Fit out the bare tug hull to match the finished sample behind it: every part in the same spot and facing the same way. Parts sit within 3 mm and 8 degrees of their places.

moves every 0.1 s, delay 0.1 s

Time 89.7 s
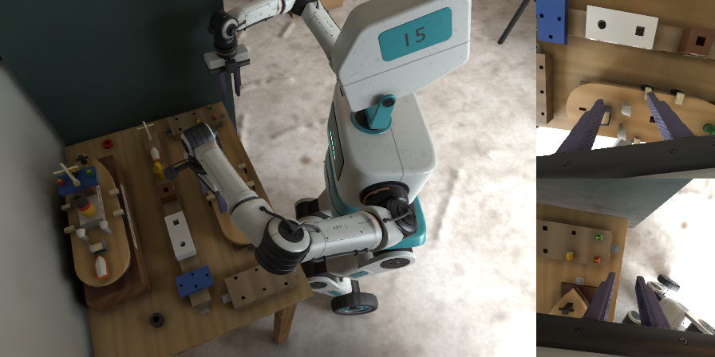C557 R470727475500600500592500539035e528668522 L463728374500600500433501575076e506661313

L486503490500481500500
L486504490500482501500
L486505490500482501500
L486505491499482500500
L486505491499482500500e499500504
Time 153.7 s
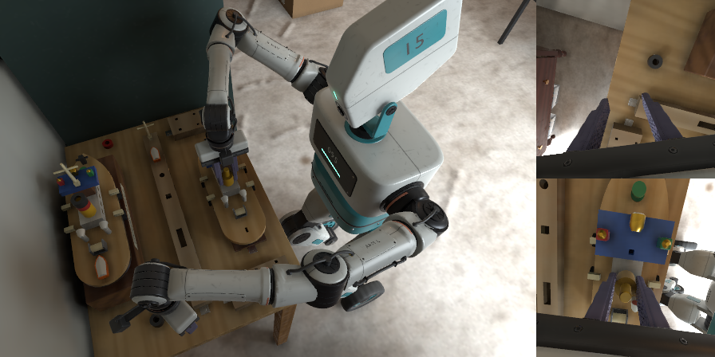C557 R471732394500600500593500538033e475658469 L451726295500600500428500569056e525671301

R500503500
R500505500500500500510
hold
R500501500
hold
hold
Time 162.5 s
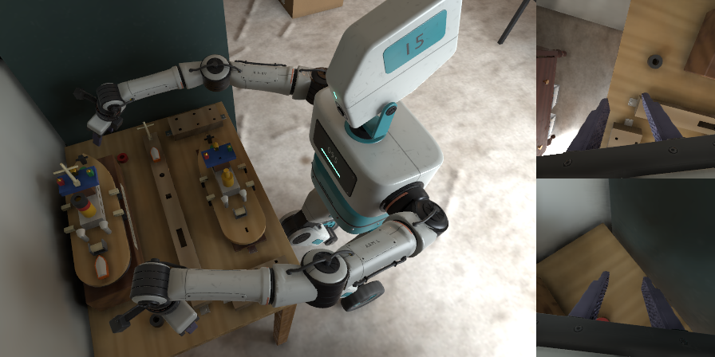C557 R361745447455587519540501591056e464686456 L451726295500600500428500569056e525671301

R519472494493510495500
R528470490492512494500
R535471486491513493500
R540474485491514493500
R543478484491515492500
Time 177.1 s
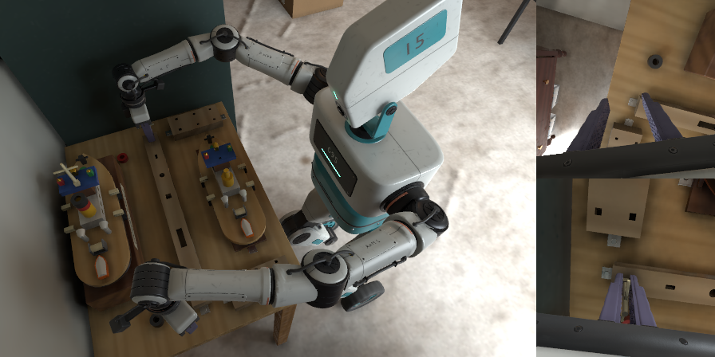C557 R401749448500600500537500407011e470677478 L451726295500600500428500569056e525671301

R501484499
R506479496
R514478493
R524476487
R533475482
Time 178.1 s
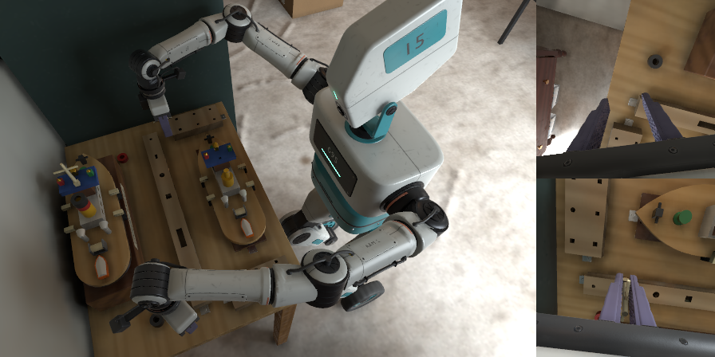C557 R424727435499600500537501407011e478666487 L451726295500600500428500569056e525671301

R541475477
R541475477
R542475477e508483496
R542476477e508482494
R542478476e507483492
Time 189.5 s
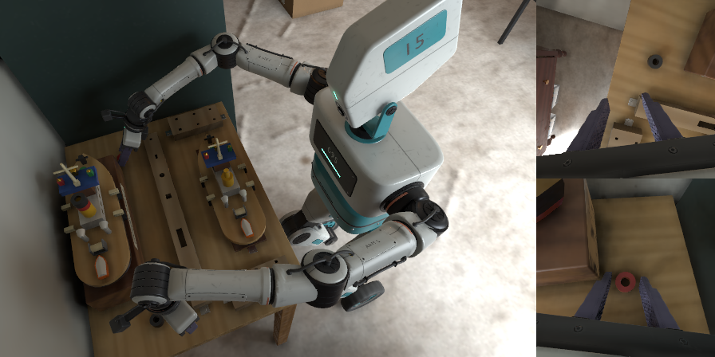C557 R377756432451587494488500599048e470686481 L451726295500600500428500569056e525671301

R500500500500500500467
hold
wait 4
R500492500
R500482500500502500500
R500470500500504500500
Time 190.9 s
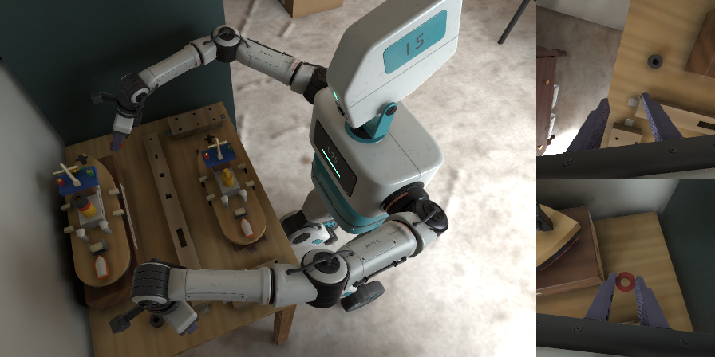C557 R379735432451587498498501600032e471678479 L451726295500600500428500569056e525671301

R533464487500508499500e507477500
R538467484500508498500
R542470483500509498500
R544472482500509498500
R545475482500508499500
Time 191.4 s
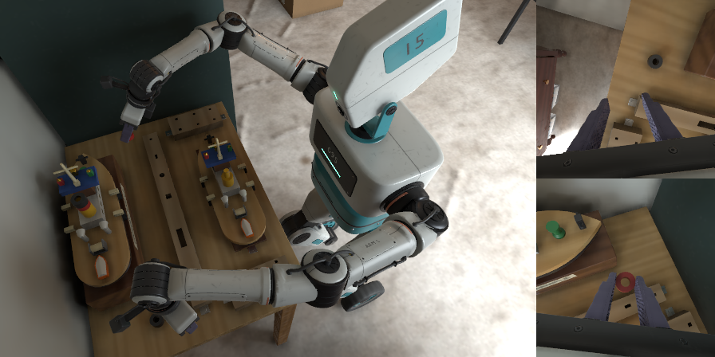C557 R397716424453588505513501599032e474667480 L451726295500600500428500569056e525671301

R545476482500508499500
R546477481501509499500
R547478480501509499500
R547479480500509499500e507478483
R547480481500509499500e510476482
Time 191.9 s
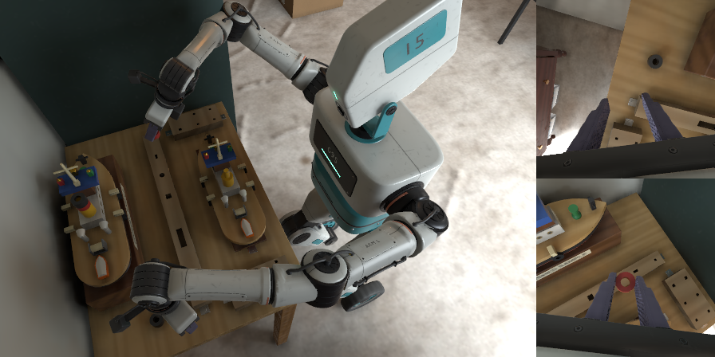C557 R422703415454588514529500596032e477657475 L451726295500600500428500569056e525671301

R548482480500508499500e514471479
R549484479500508499500e520466478
R550486480501509500500e522467476
R549490480501509500500e519475475
R544497482500507500500
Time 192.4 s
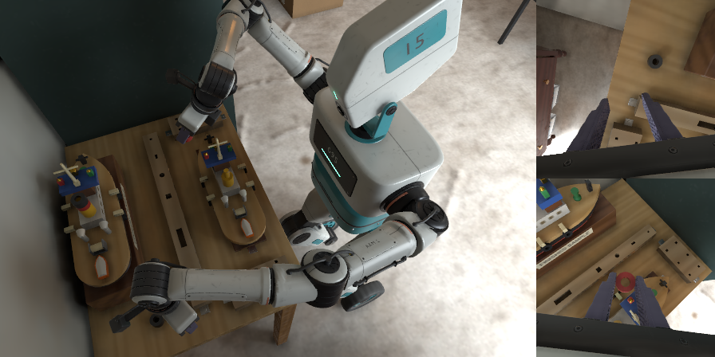C557 R448693404457588521544500590032e486641464 L451726295500600500428500569056e525671301

R537504484500506499500
R527513489500506500500
R518522492500505500500
R510531496500505500500
R504536499500506500500e494505491
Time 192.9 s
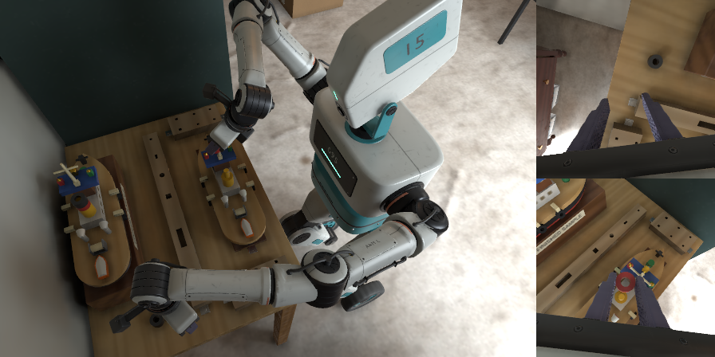C557 R466697397459587527555500584032e490636454 L451726295500600500428500569056e525671301

R500532500500505500500
R500523500500503500500
R500512500
R500504500
hold
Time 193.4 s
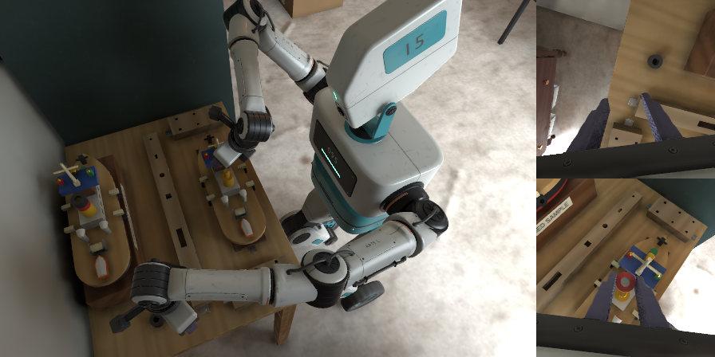C557 R467711397461587531561500579032e487638450 L451726295500600500428500569056e525671301

hold
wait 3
R505502496
R509505493500501500500
R509508493
R506509495
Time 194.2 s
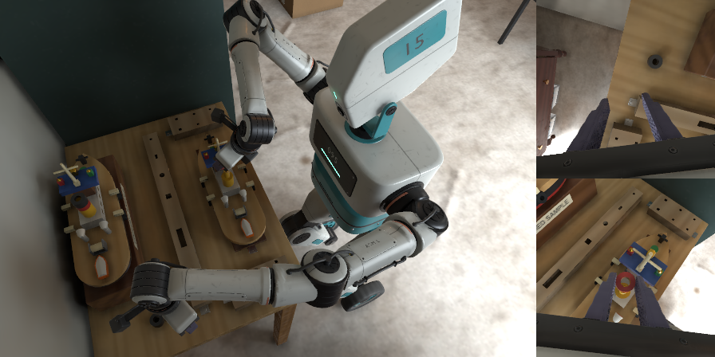C557 R469712395461587531561500579032e487638448 L451726295500600500428500569056e525671301

R503509498
R500508500
R500506500
R500505500
R500505500
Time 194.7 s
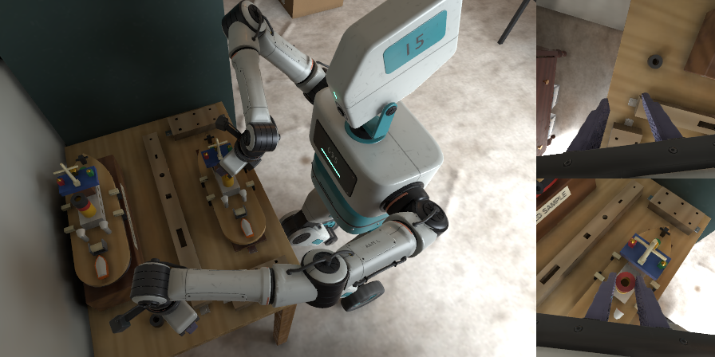C557 R471716394461587531562500579032e486639445 L451726295500600500428500569056e525671301

R499505500
hold
R500501500
hold
hold
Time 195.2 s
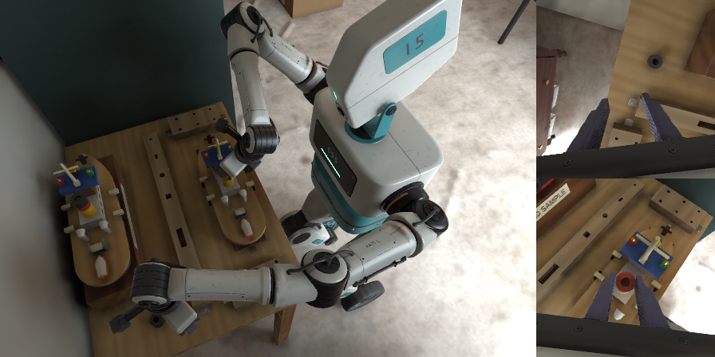C557 R471718394461587531562500579032e486640445 L451726295500600500428500569056e525671301

R500503500
R500507500
R500509500
R500509500
R500509500
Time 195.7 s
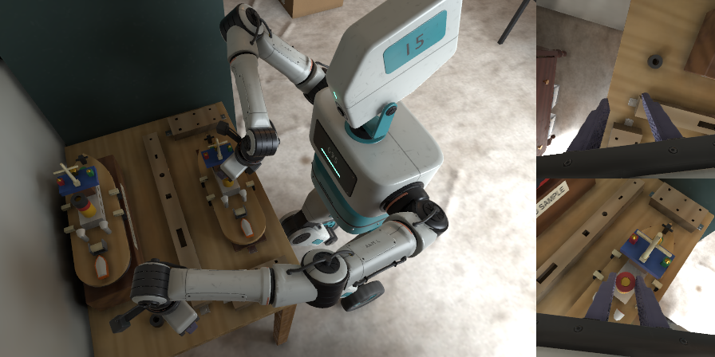C557 R471721394461587531562500579032e485641444 L451726295500600500428500569056e525671301

R500508500500500500510e500500499
hold
R500501500
hold
R500499500 L499501500
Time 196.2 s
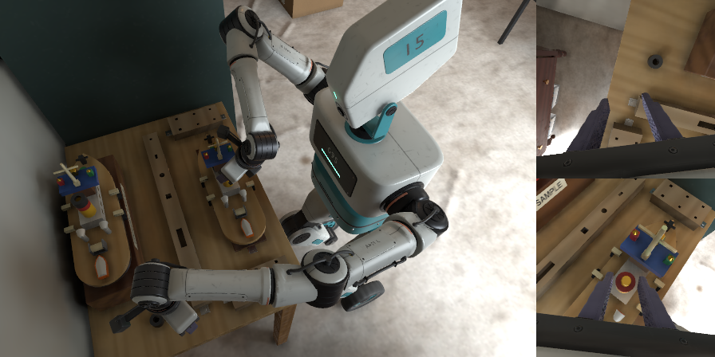C557 R471724394461587531562500579042e485641443 L451726295500600500428500569056e525671301

R500492500 L495504501499501502500
R500484500499500499500 L490508503497502503500
R501474500497500497500 L484513504496503505500
R501465499496500495500 L477518505494504507500
R500458500495500494500 L471523506492505509500
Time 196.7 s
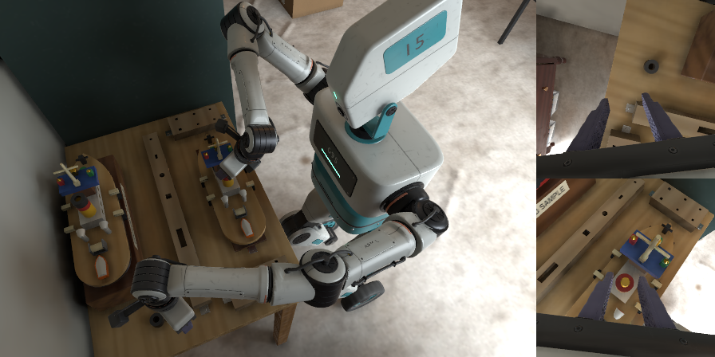C557 R471717394463588529562500579042e486640447 L447730296496600496430499571056e524673302

R497456501494501493500e506494519 L467525507491506511500
R489461506495501493500e504497519 L468525506491506511500
R480468510495501494500e499502519 L472523505492505509500
R471477515495501494500e496506520 L480520504494504507500
R464484519495501493500e499504520 L488514502496503505500
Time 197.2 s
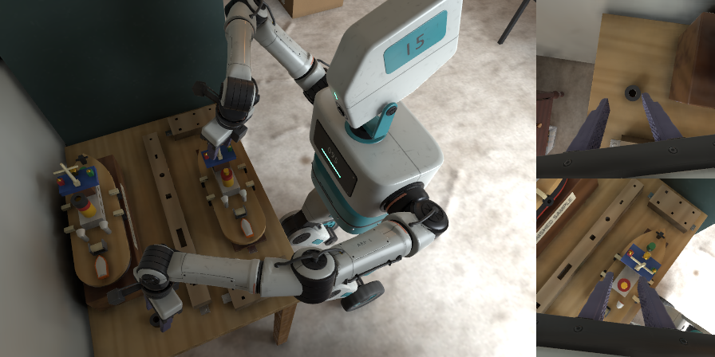C557 R467696396474595520562500578042e487638458 L431743300478596482437500578056e521678305

R460491521494501493500e497507518 L495507500
R457495522494500493500e492513516
R456500523494500493500e488517512
R456501523494501493500e488516507 L500500500
R459502521494501493500
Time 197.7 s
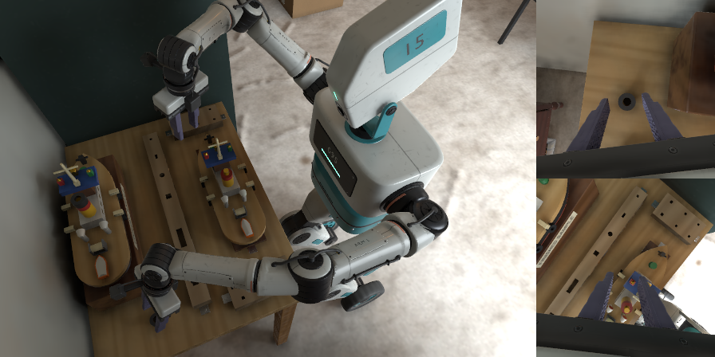C557 R445691407489599509563500578042e484644467 L428746300473594480440500580056e520680305

R463503519495501494500
R472506514496501496500
R483507509498500498500
R492505504
R497502501500500500500
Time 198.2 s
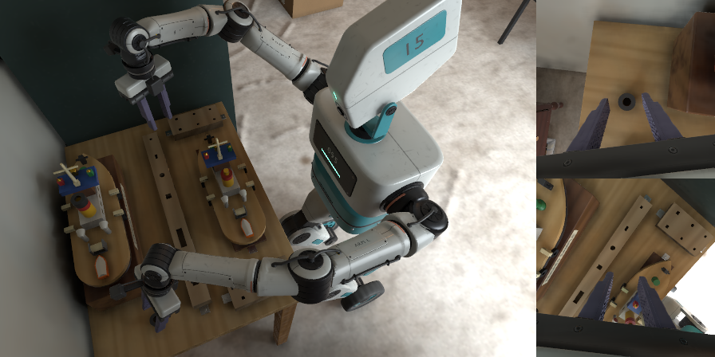C557 R428693416500600500564500577042e478651466 L428746300473594480440500580056e520680305

hold
hold
L499509500499500501492
L498517500
L499521499
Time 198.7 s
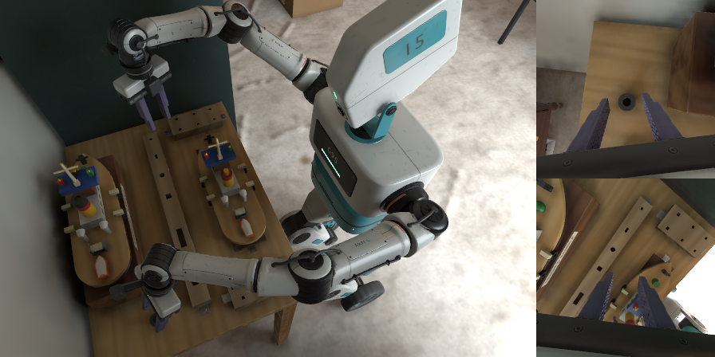C557 R427694417500600500564500577042e478652466 L427748300472594479440500580056e520680305

L499519500
L500513500
L500506500
hold
hold
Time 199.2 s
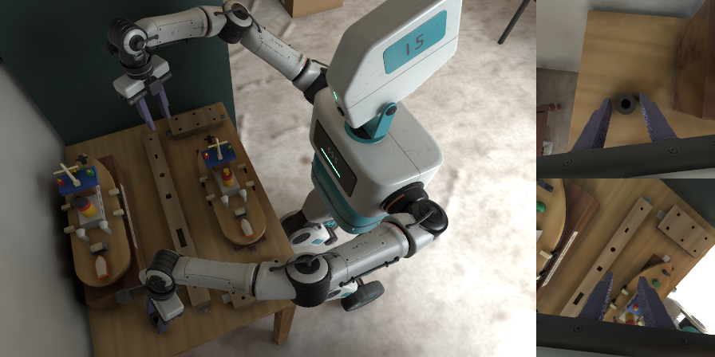C557 R427694417500600500564500577042e478652466 L427756300472594479440500580048e520684304

L500500500500500500460
L500500500500500500460
L500500500500500500467
hold
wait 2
L501492501
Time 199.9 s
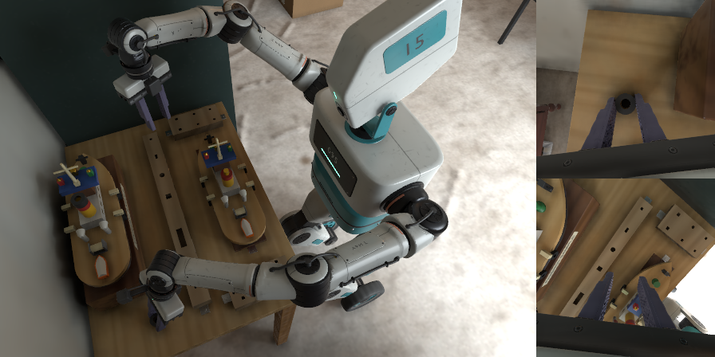C557 R427694417500600500564500577042e478652466 L427756300472594479440500580032e520684304

L502484505500501500500
L506477515500502500500
L511473525500502499500
L516473535500503499500
L519476543501504499500
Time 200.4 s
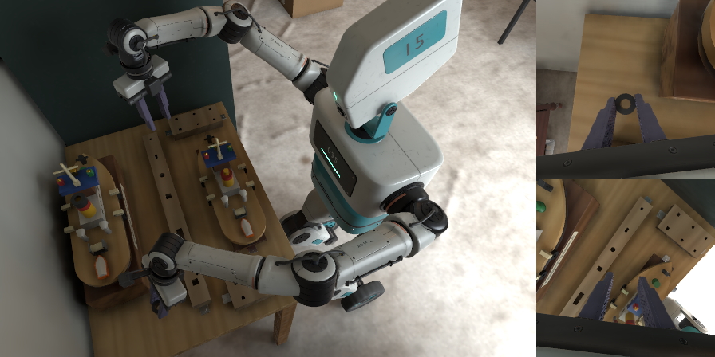C557 R427694417500600500564500577042e478652466 L430745308472594479442500581032e522678303

L520479546501504499500
L520480547500504499500
L521480548500504500500e503478510
L521480548501503500500e503479512
L521480547501503499500e502481515
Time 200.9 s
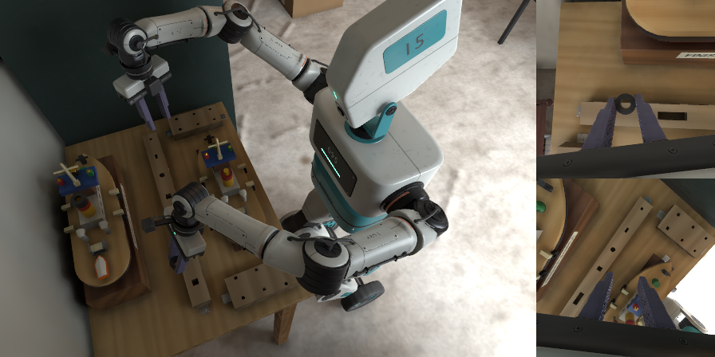C557 R427694417500600500564500577042e478652466 L442734334470594482448500585032e525666305

L520481547500504499500e500484517
L520480547500504500500e500485518
L521480547500504500500e500485520
L521480547500504499500e500486522
L520480547501504499500e500487524
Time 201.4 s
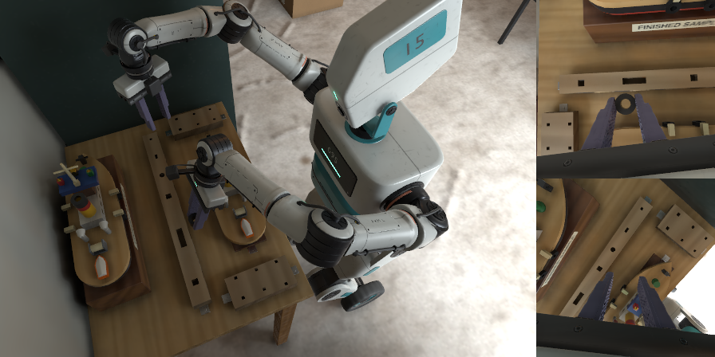C557 R427694417500600500564500577042e478652466 L453723359469594484454500589032e525656315

L520480547501504500500
L520481547500504500500
L520482545500503500500
L517485541500503500500
L513492531500503500500
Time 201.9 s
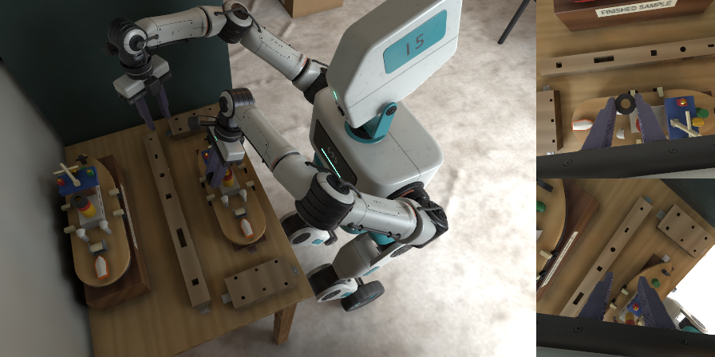C557 R427694417500600500564500577042e478652466 L464713384468594486460500592032e526649329

L509499520
L504501509
L501501503
hold
L500500500
hold
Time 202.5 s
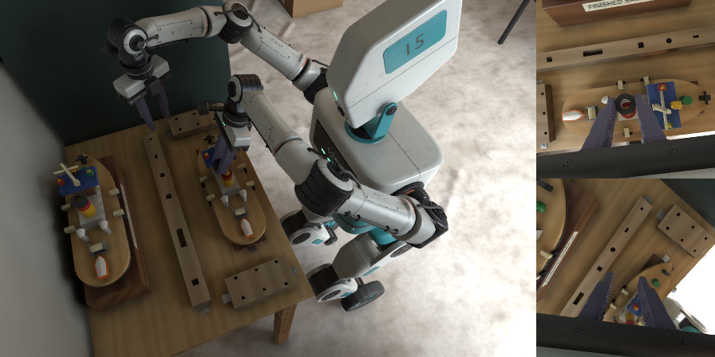C557 R427694417500600500564500577042e478652466 L467712392468594486462500592032e526648336

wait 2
L505502502
L510504504
L510506504
L506507502
L503508501
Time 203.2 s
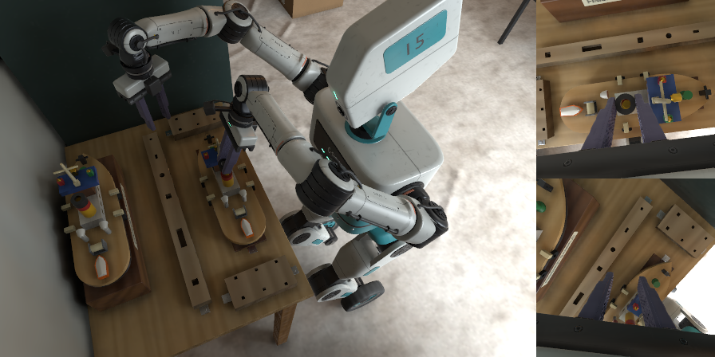C557 R427694417500600500564500577042e478652466 L470714393468594486462500593032e526648336

L501508501
L500507500
L500505500
L500505500
L500505500
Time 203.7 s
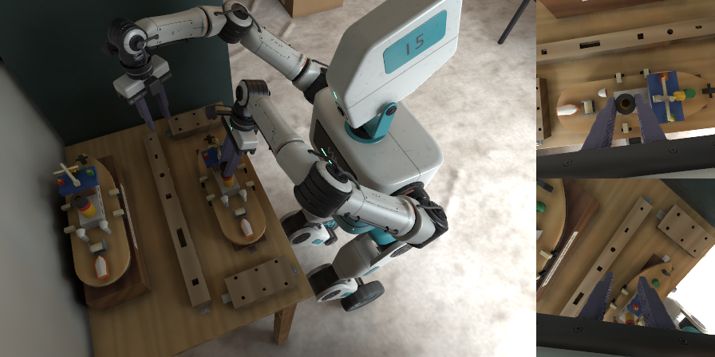C557 R427694417500600500564500577042e478652466 L471717394468594486462500592032e525649335

L500504500
hold
hold
hold
L500504500
L500507500500500500510
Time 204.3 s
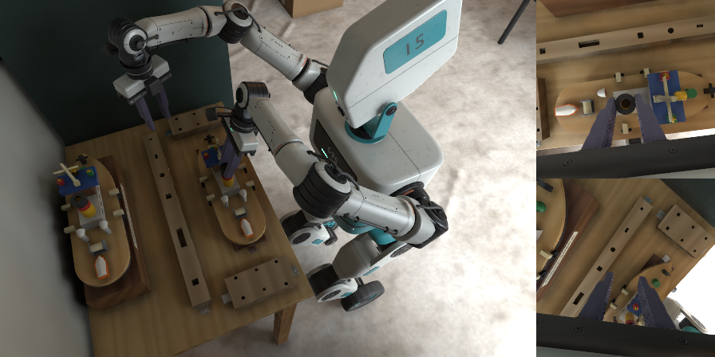C557 R427694417500600500564500577042e478652466 L471719394468594486462500593032e525649335

L500506500
hold
hold
hold
hold
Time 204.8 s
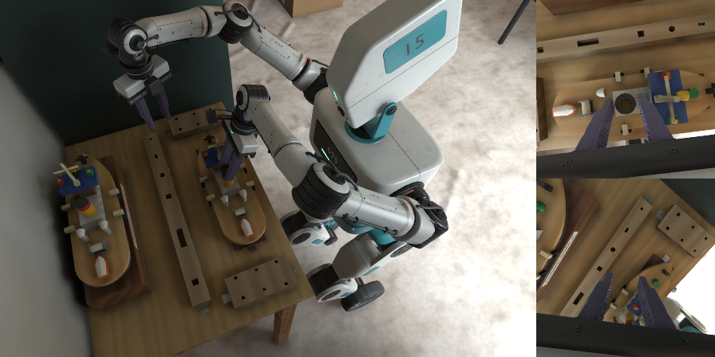C557 R427694417500600500564500577042e478652466 L471721394468594486462500592042e524650335

L500498500
L500492500
L501486500
L506483500502497498500
L513483500504494496500e507492496
L524486500506491494500e507491492
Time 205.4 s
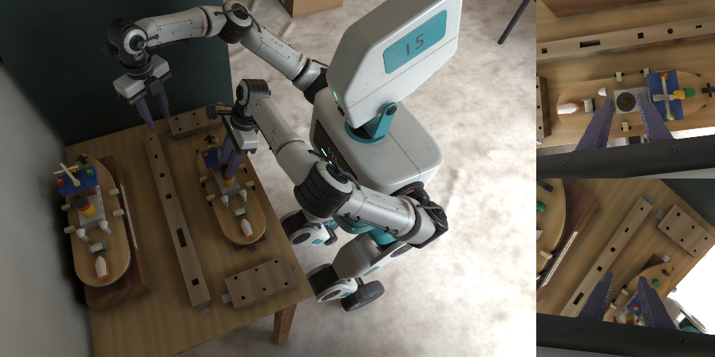C557 R427694417500600500564500577042e478652466 L471717394468594487462500592042e526649335

L534490500507488491500e507493488
L539493500507487490500
L540496500507487490500
L540497500506487489500
L538498500505487489500
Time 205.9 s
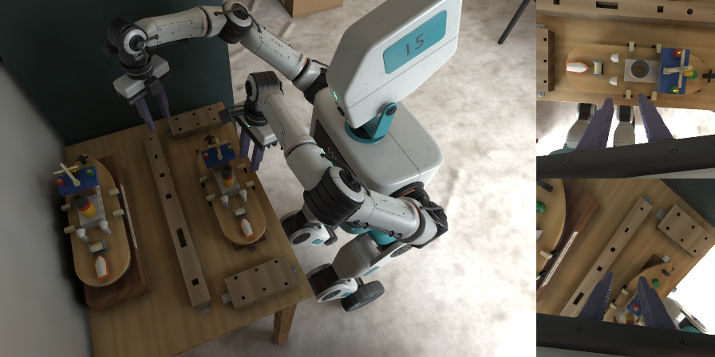C557 R427694417500600500564500577042e478652466 L489710394485599495442496581042e530645328

L531502500504489491500
L522505500503492493500
L511504500
L503501500500499498500
hold
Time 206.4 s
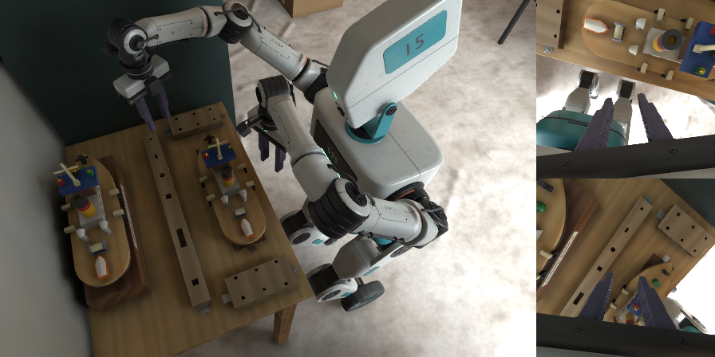C557 R427694417500600500564500577042e478652466 L504711394499600500428499570042e531645323

hold
hold
hold
hold
hold
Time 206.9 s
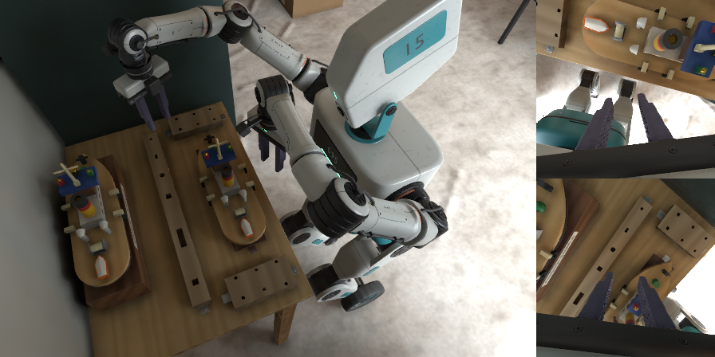C557 R427694417500600500564500577042e478652466 L504711394500600500428500570042e530645324

hold
hold
hold
hold
hold
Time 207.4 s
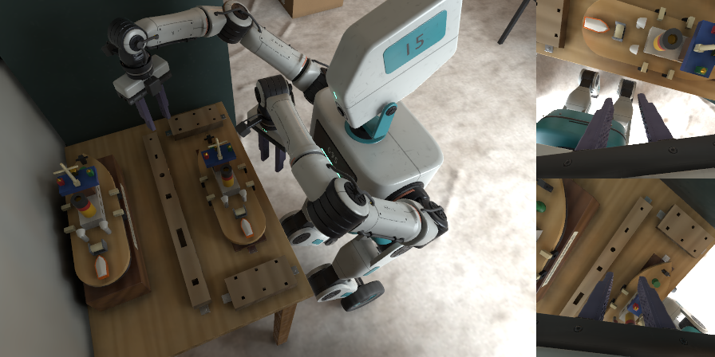C557 R427694417500600500564500577042e478652466 L504711394500600500428500570042e530645324

done
